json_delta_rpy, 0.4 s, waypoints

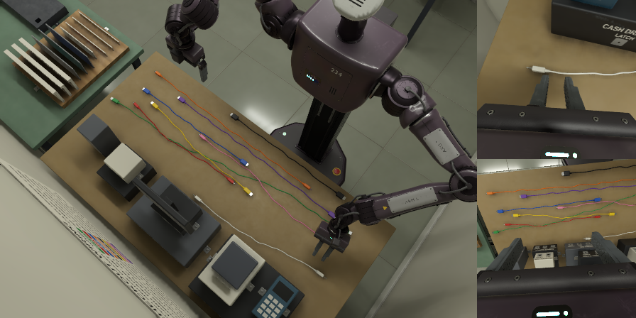R 380 -341 464, 0 0 -100, 0 100 0, 110. L 507 334 80, 64 9 -77, 14 -99 0, 24. Base. Camera 807 233 1475, -27 -24 -93, -64 77 -1

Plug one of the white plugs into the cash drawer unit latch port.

{"right": {"position": {"x": 0.8, "y": -0.5, "z": -0.4}}, "left": {"position": {"x": 14.4, "y": 0.3, "z": -3.0}, "rotation": {"roll": 0.2, "pitch": 0.1, "yaw": 24.5}}, "base": {"forward": 0.2, "left": 0.1, "turn_left": 0.0}}
